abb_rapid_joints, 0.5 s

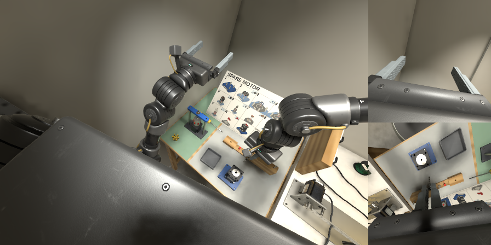R joints 99 15 -122 122 -60 -8 -141, 404 -138 215, 1 0 -100, 46 89 1, 8. L joints 14 -1 -9 140 -13 -51 -163, 544 138 522, 93 -30 20, -32 -95 7, 110. Torso joints 931. Base. Camera 112 31 773, 48 24 -85, 44 -90 0
T_ROB_R: MoveAbsJ [99.3,15.4,-122.4,122.3,-59.6,-8.1,-140.6], vmax, fine, tool0;
T_ROB_R: g_MoveTo 7.7;
T_ROB_L: MoveAbsJ [14.1,-1.2,-9.1,139.7,-12.9,-51.1,-162.8], vmax, fine, tool0;
T_ROB_L: g_MoveTo 110.0;
Set_torso [931.5];
Set_base [0.0,0.0,0.0];

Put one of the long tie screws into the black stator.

T_ROB_R: MoveAbsJ [96.2,10.9,-123.1,124.8,-59.6,-12.7,-153.2], vmax, fine, tool0;
T_ROB_R: g_MoveTo 0.3;
T_ROB_L: MoveAbsJ [14.1,-1.2,-9.2,139.8,-12.9,-51.2,-162.9], vmax, fine, tool0;
